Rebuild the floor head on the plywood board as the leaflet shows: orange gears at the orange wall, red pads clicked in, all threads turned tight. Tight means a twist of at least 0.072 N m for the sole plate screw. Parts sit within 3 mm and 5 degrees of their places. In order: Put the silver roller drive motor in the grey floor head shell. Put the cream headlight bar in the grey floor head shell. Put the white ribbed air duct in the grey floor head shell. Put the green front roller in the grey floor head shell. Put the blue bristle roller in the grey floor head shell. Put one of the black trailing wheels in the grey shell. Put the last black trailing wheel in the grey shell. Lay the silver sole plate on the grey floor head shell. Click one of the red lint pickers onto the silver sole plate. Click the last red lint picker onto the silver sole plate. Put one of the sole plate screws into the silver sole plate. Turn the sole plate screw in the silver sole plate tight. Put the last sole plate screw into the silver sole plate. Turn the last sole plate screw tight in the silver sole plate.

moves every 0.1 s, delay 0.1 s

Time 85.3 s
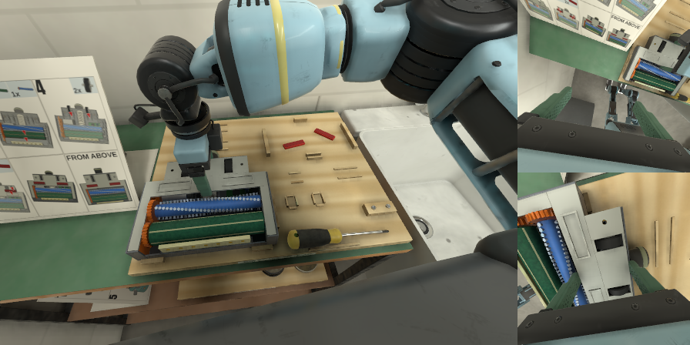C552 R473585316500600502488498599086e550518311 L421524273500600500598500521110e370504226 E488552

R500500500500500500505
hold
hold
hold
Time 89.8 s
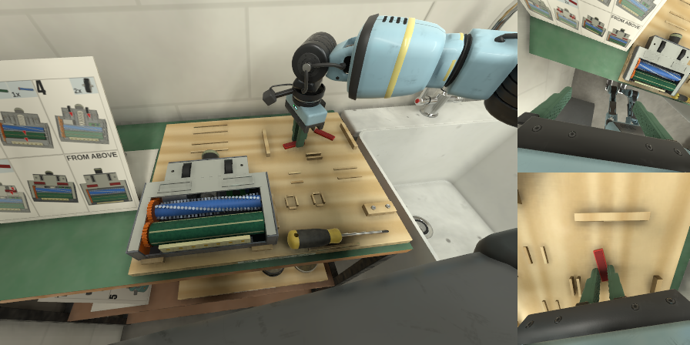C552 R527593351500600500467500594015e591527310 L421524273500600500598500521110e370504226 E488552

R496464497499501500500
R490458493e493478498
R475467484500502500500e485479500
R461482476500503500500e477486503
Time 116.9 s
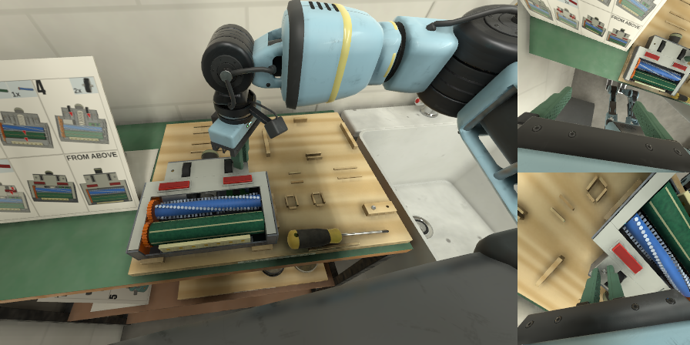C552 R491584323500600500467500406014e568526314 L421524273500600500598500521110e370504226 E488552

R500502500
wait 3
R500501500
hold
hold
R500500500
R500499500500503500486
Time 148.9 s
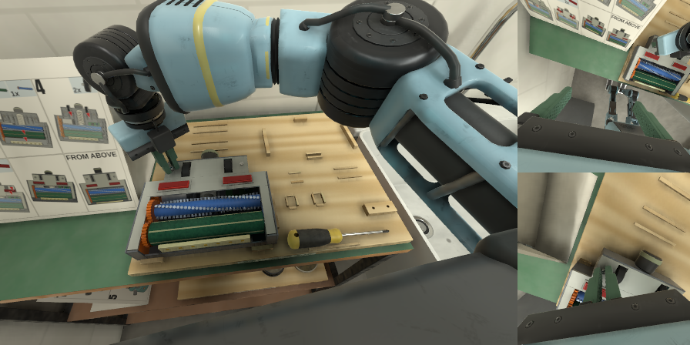C552 R453584319498600499570502571008e530522305 L421524273500600500598500521110e370504226 E488552

hold
hold
R500501500499523499500
R500501500499547499500
R500501500499556499500
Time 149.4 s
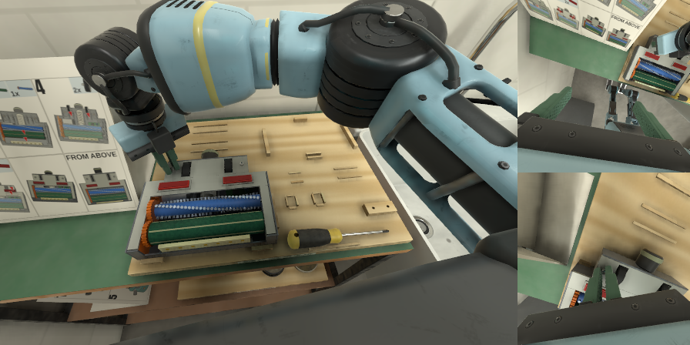C552 R453584319499600499584502554008e530522305 L421524273500600500598500521110e370504226 E488552

R500501500499556499500e498491497
R500501500499556499500
R500501500499556499500
R500501500499556498500
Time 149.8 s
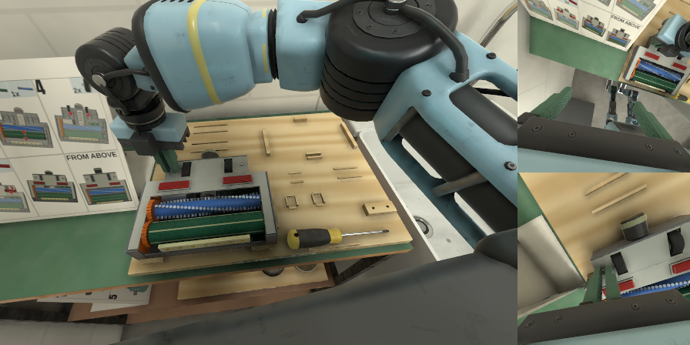C552 R453584319498600499596502473008e529518304 L421524273500600500598500521110e370504226 E488552

R500501500499557498500
R500501500499556499500
R500500500499552499500
R500500500499533499500
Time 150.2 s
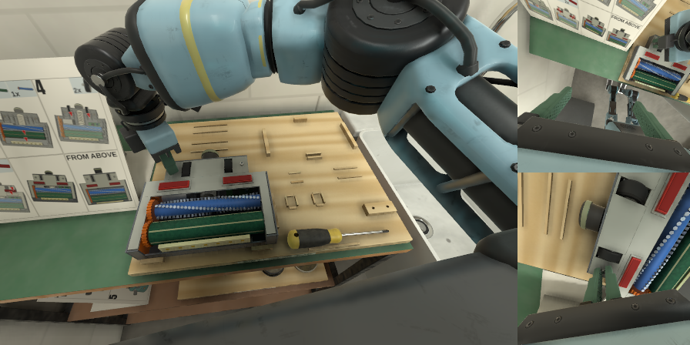C552 R453584319498600499545500411008e529515302 L421524273500600500598500521110e370504226 E488552

R500500499500508499510
R500500499500479500506
R500500500500456501500
R500500501501446501500
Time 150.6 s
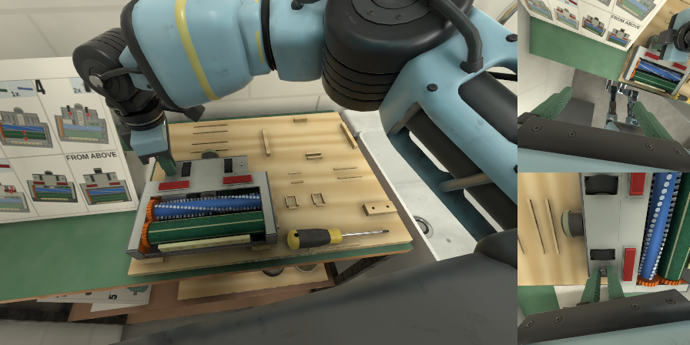C552 R453584318499600499548499412014e529516303 L421524273500600500598500521110e370504226 E488552

R500501501501443501500
R500500500501444501500
R500500500501444501500
R500500500501444501500e500503501
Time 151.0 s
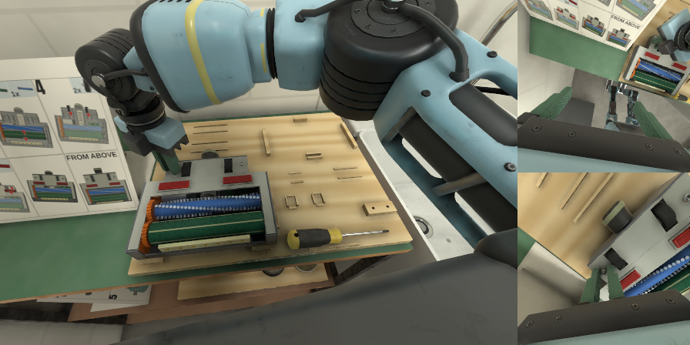C552 R453584319498600499597501476014e530520304 L421524273500600500598500521110e370504226 E488552

R500500500501444501500
R500500500501444501500
R500500500500447500500
R500502500500467500500
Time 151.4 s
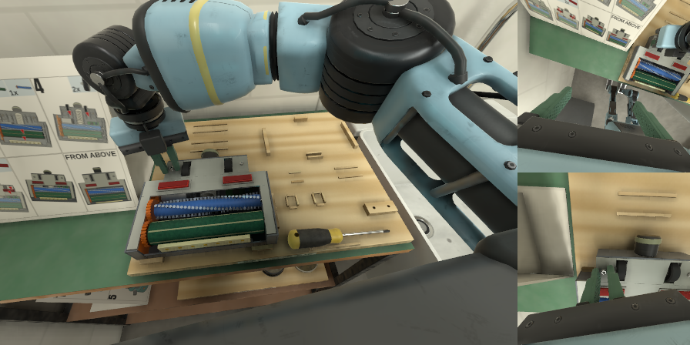C552 R453583318499600499583502556014e530522304 L421523272500600500598500521110e370504226 E488552

R500502500
R500502500500498500500
hold
hold
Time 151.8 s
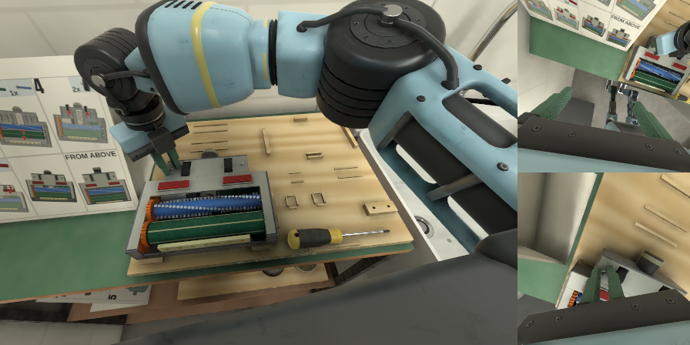C552 R453584318499600499570502571014e530522305 L421523272500600500598500521110e370504226 E488552

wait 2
R500500500
R500499500500504500486
R500498500500523500500
R500499500500544500500
R500499500499554499500
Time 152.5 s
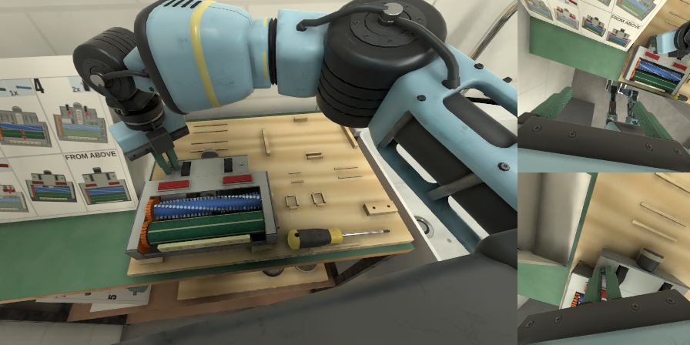C552 R453584318499600499585502553008e530521304 L421523272500600500598500521110e370504226 E488552

R500499500499556499500
R500499500500556499500
R500499500500556499500
R500499500499556499500e497489496
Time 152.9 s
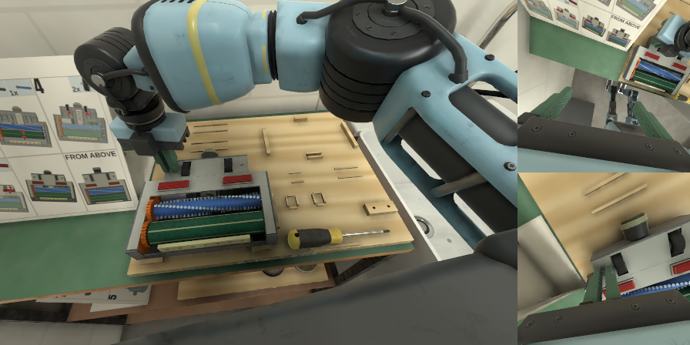C552 R453584318498600499596501474008e529519304 L421523272500600500598500521110e370504226 E488552

R499499499499557499500
R499499499499556499500
R499499499499552499500
R499499499499533499500
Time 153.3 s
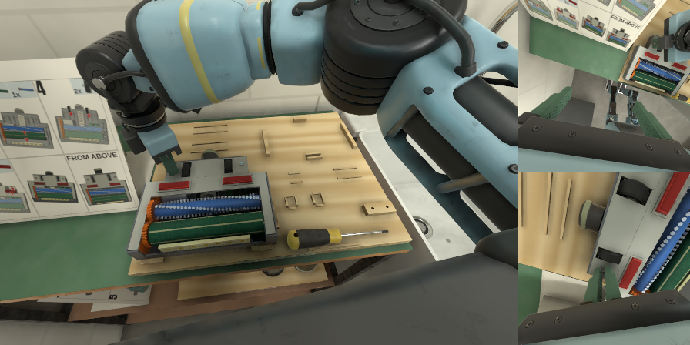C552 R453585319499600499545500411008e528515302 L421524273500600500598500521110e370504226 E488552

R499499499500508500510
R500499499500479501506
R500499500500456501500
R501500501500445500500
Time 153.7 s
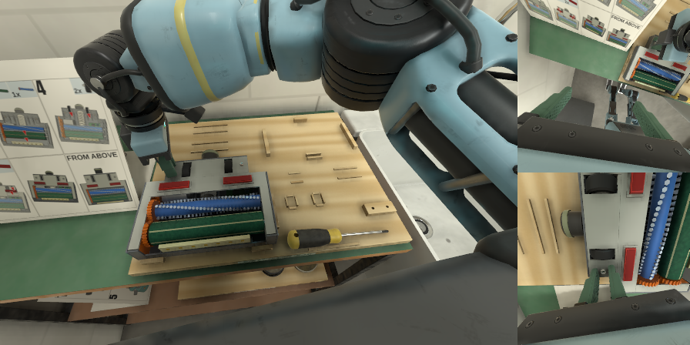C552 R453584319498600499548500412014e529516303 L421524273500600500598500521110e370504226 E488552

R500500501501444500500
R500500500501444501500
R500501500500444501500
R501500500501444501500
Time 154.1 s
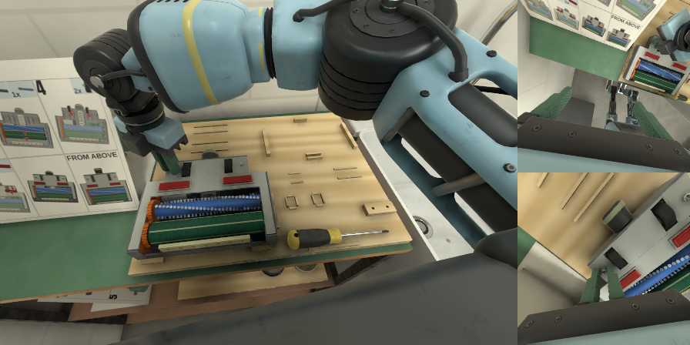C552 R453584319499600499597501477014e529520304 L421524273500600500598500521110e370504226 E488552

R500501500501444501500
R500500500501444501500
R500500500500448501500
R500500500500467501500
